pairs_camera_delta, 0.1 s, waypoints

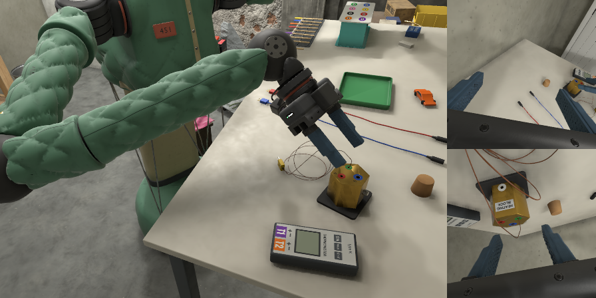R 212 1 572, 62 78 -3, 66 -50 57, 60. L 476 -328 626, 13 91 -40, -99 14 -1, 110. Camera 1367, -6 -78 -63

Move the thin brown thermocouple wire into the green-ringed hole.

R: position x=-29 y=-49 z=-5 rotation rx=-0.5 ry=+0.5 rz=-0.5 | L: position x=+0 y=+0 z=+0 rotation rx=+0.0 ry=+0.0 rz=-0.1
